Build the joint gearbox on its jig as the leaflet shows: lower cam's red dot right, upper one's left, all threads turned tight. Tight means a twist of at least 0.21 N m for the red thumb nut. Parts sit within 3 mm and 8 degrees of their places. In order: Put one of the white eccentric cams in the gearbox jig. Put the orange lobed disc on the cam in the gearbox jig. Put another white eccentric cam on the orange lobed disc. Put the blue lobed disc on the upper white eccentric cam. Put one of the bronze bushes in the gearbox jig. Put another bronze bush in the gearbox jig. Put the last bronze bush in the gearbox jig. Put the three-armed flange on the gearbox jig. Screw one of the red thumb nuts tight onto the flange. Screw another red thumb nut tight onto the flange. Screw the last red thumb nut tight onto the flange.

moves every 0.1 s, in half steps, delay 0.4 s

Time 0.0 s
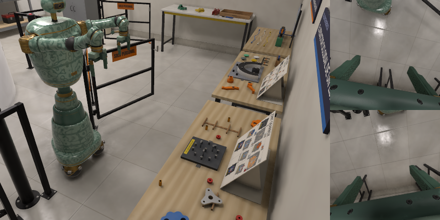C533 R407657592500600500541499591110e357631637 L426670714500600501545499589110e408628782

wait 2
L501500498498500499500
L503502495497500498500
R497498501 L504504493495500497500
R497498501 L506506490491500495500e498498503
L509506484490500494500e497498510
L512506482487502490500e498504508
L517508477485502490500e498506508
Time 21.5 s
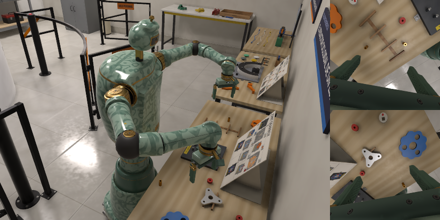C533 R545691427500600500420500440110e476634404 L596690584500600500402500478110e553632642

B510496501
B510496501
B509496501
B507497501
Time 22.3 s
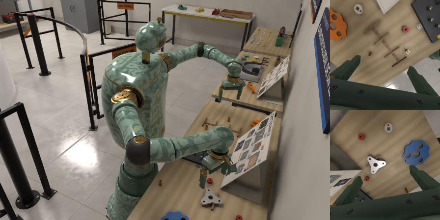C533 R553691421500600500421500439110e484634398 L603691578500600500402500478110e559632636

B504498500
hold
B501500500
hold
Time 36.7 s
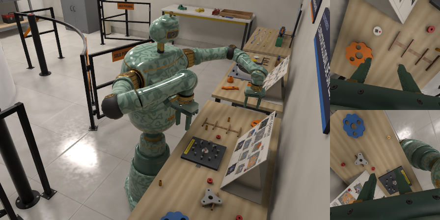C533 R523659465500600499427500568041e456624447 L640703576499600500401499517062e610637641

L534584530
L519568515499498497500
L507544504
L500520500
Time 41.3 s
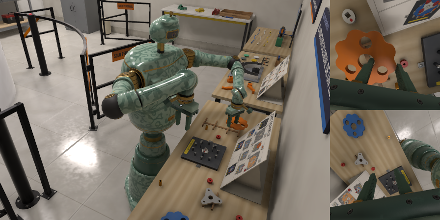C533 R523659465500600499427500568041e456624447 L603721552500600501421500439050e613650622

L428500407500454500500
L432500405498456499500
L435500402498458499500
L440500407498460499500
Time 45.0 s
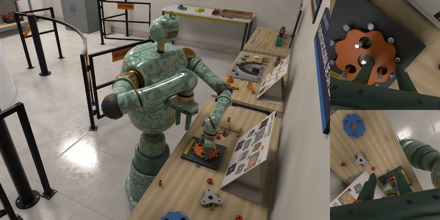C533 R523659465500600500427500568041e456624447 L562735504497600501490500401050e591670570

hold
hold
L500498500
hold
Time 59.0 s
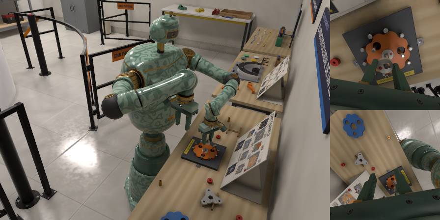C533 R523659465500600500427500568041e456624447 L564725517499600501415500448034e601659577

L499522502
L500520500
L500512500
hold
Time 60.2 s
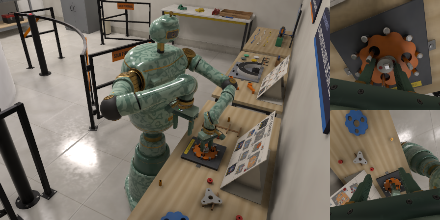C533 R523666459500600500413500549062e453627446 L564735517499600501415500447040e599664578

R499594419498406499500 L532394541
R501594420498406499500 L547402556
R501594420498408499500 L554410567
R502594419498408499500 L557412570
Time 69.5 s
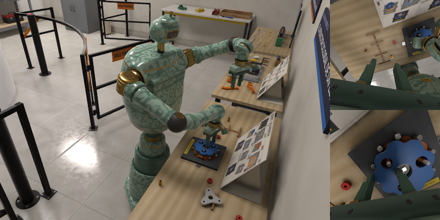C533 R571732524500600499429499429050e517663478 L603658561500600500415500447040e610620630

R501506498
R501506498
R500506500
hold
hold
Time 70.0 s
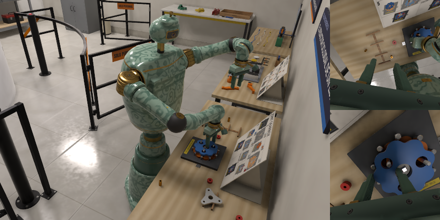C533 R571732524500600499429499429050e517663478 L603658561500600500415500447040e610620630

hold
R497500501500500500510
R497500501500500500504
hold
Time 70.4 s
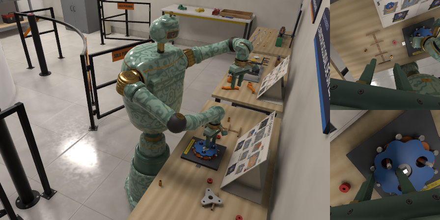C533 R571733524500600499429499429050e517664478 L603658561500600500415500447040e610620630

hold
hold
hold
hold
R500486500
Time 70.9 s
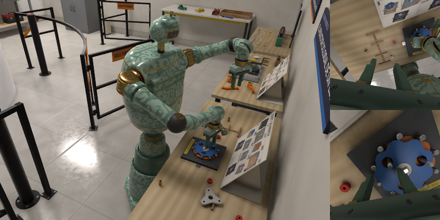C533 R571733524500600499429499429054e517664478 L603658561500600500415500447040e610620630

R500472500
R498454499
R495440497
R476436477
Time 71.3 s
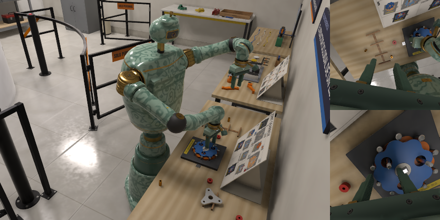C533 R571733524500600499429499429053e517663478 L603658561500600500415500447040e610620630

R452440455503500499500
R431464434
R418488420500500500472
R411498417499500502500
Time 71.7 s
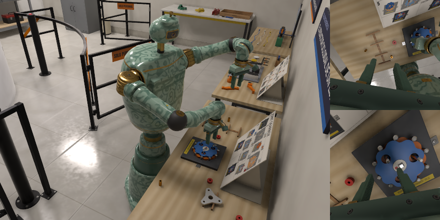C533 R570722523500600499429499429054e516656474 L603658561500600500415500448040e610620630

R411500417
R411502417
R411502417
R411500417
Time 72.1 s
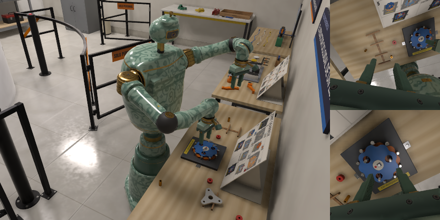C533 R555716508501600500429501429026e498652457 L603658560500600500415500448040e610620630

R411500417
R411500417
R411502417
R412502415
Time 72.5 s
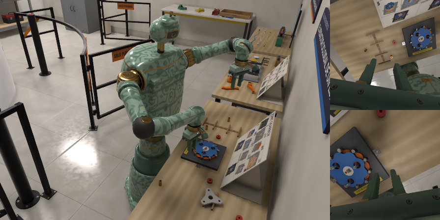C533 R535716490501600500429501429026e473649447 L603658561500600500415500447040e610620630

R413504417
R425526429
R441550445
R466552470
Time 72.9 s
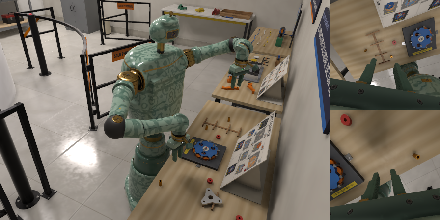C533 R516716471501600500429501429026e446646446 L603658561500600500415500447040e610620630

R488538489
R498520499
hold
R500500500
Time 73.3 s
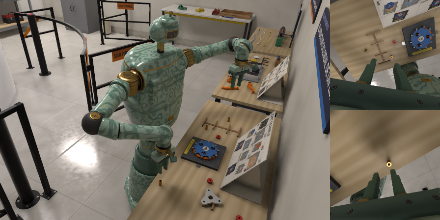C533 R501723457501600501429501429026e432647450 L603658561500600500415500447040e610620630

hold
R500502500
R501512503
R501522503
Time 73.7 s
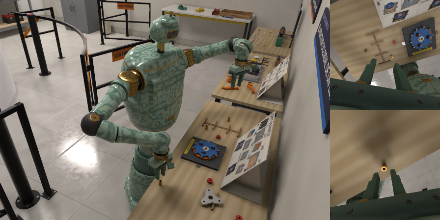C533 R501727457500600500429500429026e433648450 L603658561500600500415500447040e610620630

R501532503
R503536502
R502530501
R499520502
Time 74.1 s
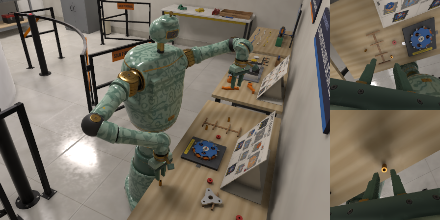C533 R501730457500600500429500429026e433649449 L603658561500600500415500447040e610620630

R499510502
hold
hold
R500498500499500502474
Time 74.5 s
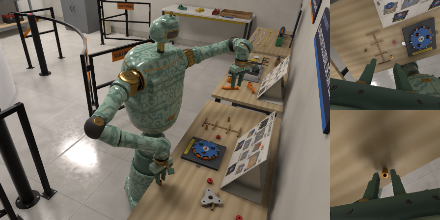C533 R501736457500600500429500429026e436651449 L603658561500600500415500448040e610620630

hold
hold
hold
hold
hold
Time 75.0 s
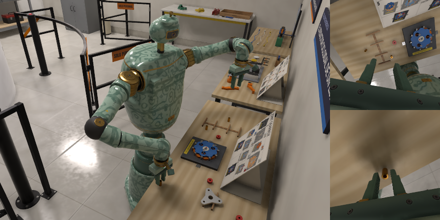C533 R501737457500600500429500429014e436652449 L603658561500600500415500447040e610620630

R499488502
R499472502
R500450500
R504430505
R522420522500500500500e506472494
R546422541e542476487
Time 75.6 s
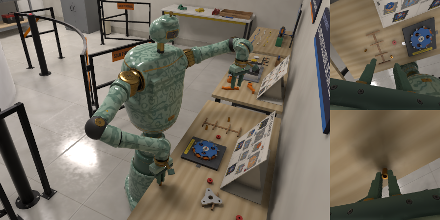C533 R501735457500600500429500429014e435650449 L603658561500600500415500447040e610620630

R570450559
R584484572
R590500577
R588502576
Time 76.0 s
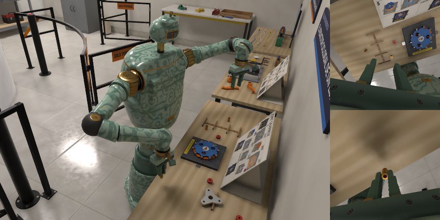C533 R505720460500600499429500429014e437645448 L603658561500600500415500447040e610620630

R587500578
R589502579
R590502577
R588502576
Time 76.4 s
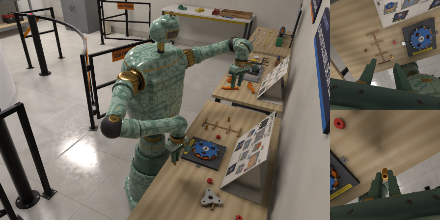C533 R523716476499600499429499429014e463648446 L603658560500600500415500447040e610620630

R584502572
R578502566
R557502550
R535500531
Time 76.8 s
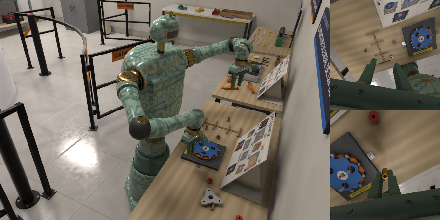C533 R543716493499600499429499429014e488651452 L603658561500600500415500448040e610620630

R516500513
R503500504501500498500
hold
hold
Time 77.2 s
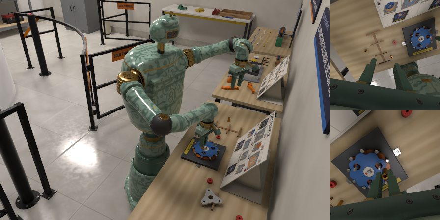C533 R558717505499600499429499429014e503653461 L603658561500600500415500447040e610620630

R498512499
R498524499
R498524499
R498516499
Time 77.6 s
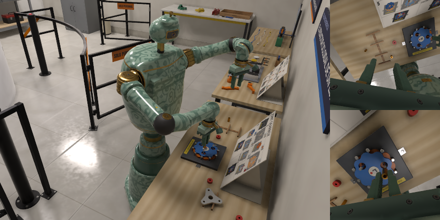C533 R559717506500600499429500429014e503653461 L603658561500600500415500448040e610620630

R500508500
hold
R500500500
hold
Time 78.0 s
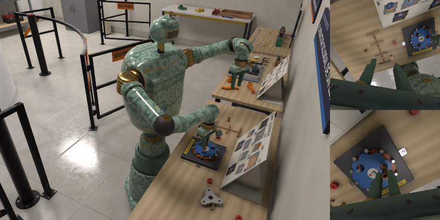C533 R559721506500600500429500429014e503656462 L603658561500600500415500447040e610620630

hold
R498516499
R500532500
R500536500
R498532499
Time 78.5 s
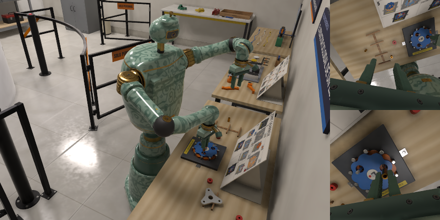C533 R559722506500600500429500429014e503656462 L603658561500600500415500447040e610620630

R498528499
R498526499
R498516499
hold
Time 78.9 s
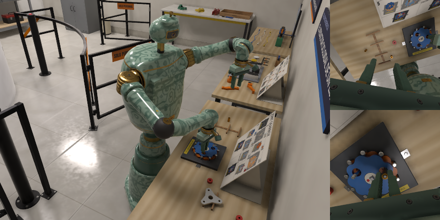C533 R559729506500600500429500429014e503661463 L603658561500600500415500447040e610620630

hold
R498500499500500500510 L502512508500500500485
R498498499500500500508 L505528519
R500486500 L511550534
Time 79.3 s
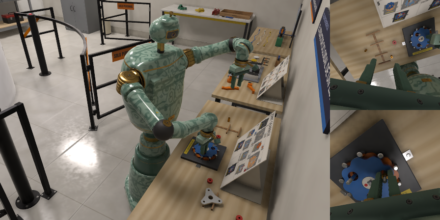C533 R559733506500600500429500429014e502663464 L603658561500600500415500447040e610620630

R500466500 L516570545
R499436497 L518584554
R495412493 L520590559
R488398477 L519592561
R477394460 L520592559
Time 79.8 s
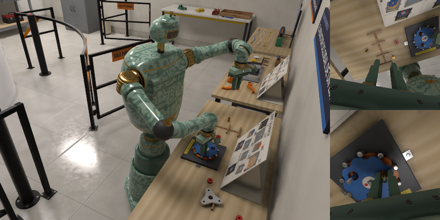C533 R559731506500600500429500429014e503661463 L605667566500600500415500447025e609626638

R470396447502500501500 L520592559
R468398441 L518592558
R467398440 L518594558
R467398440 L518594554
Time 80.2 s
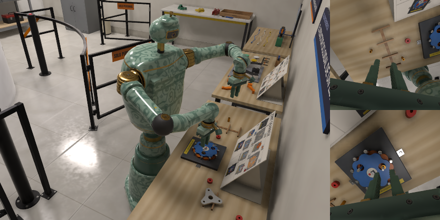C533 R557711502501600499429500429022e499648457 L609687579499600500415500448025e605636652

R467398440 L513592542
R468398439 L510588528
R468402441 L506566515
R470410447 L501540503
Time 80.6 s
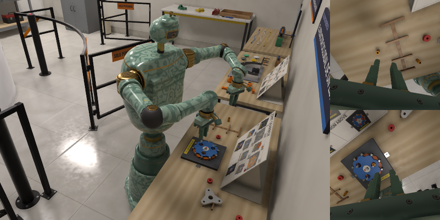C533 R550689490501600500429501429022e486634451 L614709592499600500415500448025e599642662

R478432461 L500518500
R487458474
R493480487 L500500500
hold
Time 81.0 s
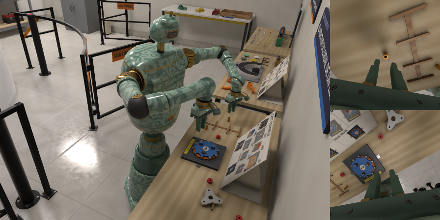C533 R543667477501600500429501429022e475621449 L616726597499600501415500448025e599645662

hold
hold
hold
L497510501
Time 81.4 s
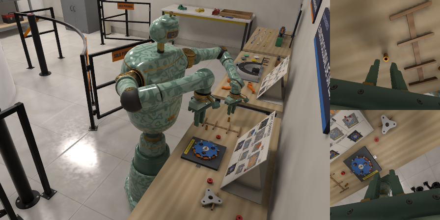C533 R541659472500600500429500429022e473618450 L616727597499600500415500448025e599645662

L496524500
L496534500499500497500
L497536501
L498530499
L498520499e507498492
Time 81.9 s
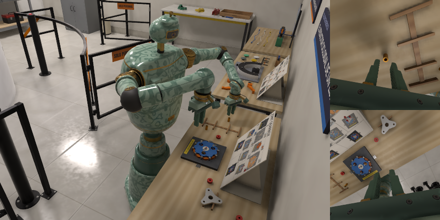C533 R541659472500600500429500429022e473618450 L615730597499600500415500448025e599646661

L500508500
hold
hold
L499500502500500500474
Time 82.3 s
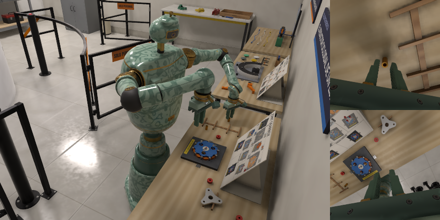C533 R541659472500600500429500429022e473618450 L615737597500600500415500448025e601647659

hold
hold
hold
hold
hold
